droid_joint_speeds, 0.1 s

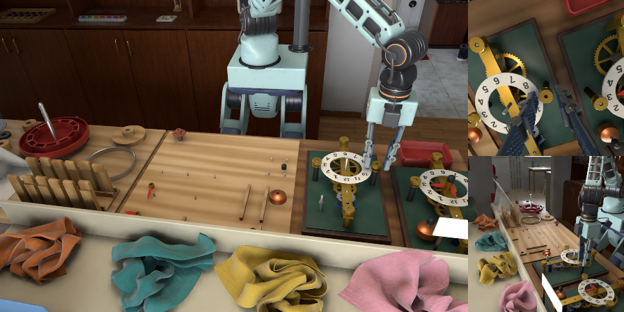R joints -23 46 26 78 -22 60 -123, 490 365 105, 0 -1 -100, 8 100 -1, 32. Torso joints 312. Base. Camera 1243 195 681, -77 -20 -61, -21 98 -6

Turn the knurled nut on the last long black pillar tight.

[0.25, 0.15, 0.45, -0.06, -0.41, 0.15, -1.89, 0.77, 0.000, 0.000, 0.000, 0.00]
